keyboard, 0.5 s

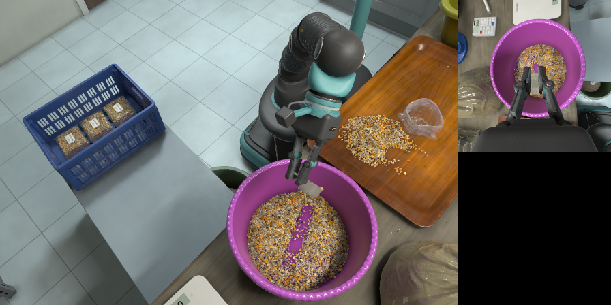R 73 610 331, -31 76 -57, -68 24 69, 11. Camera 1613, -8 84 54, 100 10 0

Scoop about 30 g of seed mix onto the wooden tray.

> a46 f28 s66 k4 q9 j8 x11
